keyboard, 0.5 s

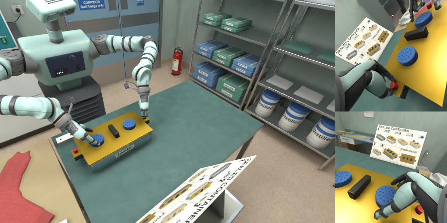R -266 571 484, 43 82 37, 60 5 -80, 50, tips 13 -4 105, 13 81 106, 5 37 58. L -81 586 640, 0 100 -1, -26 1 97, 0, tips -4 -28 101, 14 -45 104, 6 -38 53. Base. Camera 1517, 4 65 76, 100 -6 0

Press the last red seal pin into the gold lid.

R> z10 thumb 0 6 3 index 0 -6 3 middle 0 0 3 L> z40 thumb 20 30 1 index -1 -29 2 middle 0 1 4
